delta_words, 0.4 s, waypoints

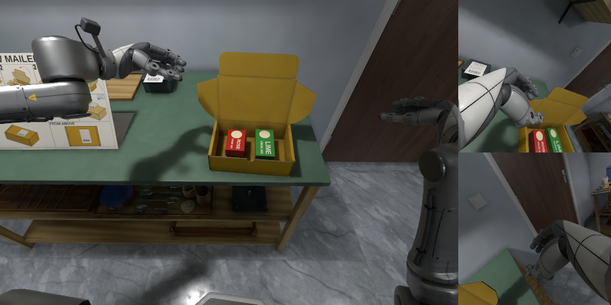R 393 336 417, -51 48 72, 82 1 57, 37, tips 14 24 134, 25 77 135, 6 78 136, -11 78 131. L -128 279 508, 90 44 2, 4 -4 -100, 38, tips 14 -24 134, 25 -78 136, 6 -78 135, -12 -78 131. Base. Camera 561, 0 76 65, 100 0 0

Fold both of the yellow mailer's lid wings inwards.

R left 2 away 1 tipaway 0 open 1t500500500m500500500r500501500 L left 2 down 1 away 1 tipaway 0 open 1t500501500i500501500m500500500r500500501 B500472518
